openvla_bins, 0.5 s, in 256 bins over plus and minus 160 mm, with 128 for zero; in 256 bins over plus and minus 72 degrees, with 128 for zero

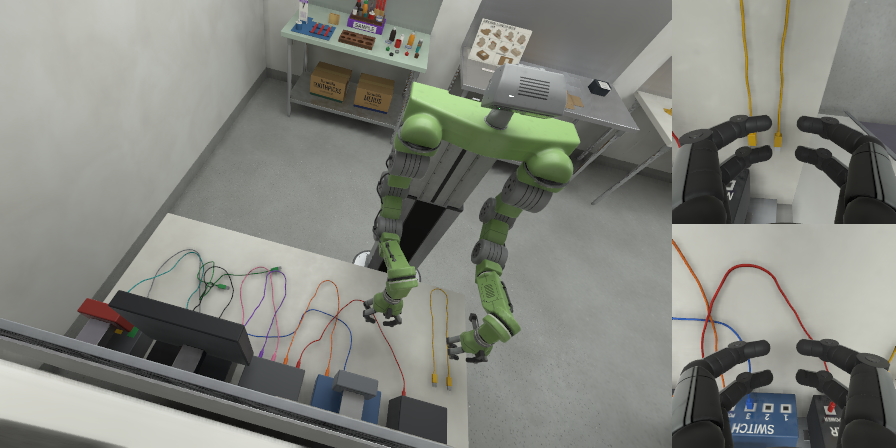R 147 327 1057, -17 68 71, 98 21 3, 25, tips 18 -21 131, 18 20 131, -18 20 131, -18 -20 131. L 423 444 1044, -15 65 74, 98 19 4, 24, tips 18 20 131, 18 -20 131, -18 -20 131, -18 20 131. Base. Camera 1124, 14 -57 -81

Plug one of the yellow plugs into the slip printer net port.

151 166 121 131 127 126 51 128 128 128 128 128 128 128 128 128 128 128 128 105 179 138 132 129 128 49 128 128 128 128 128 128 128 128 128 128 128 128 128 128 128
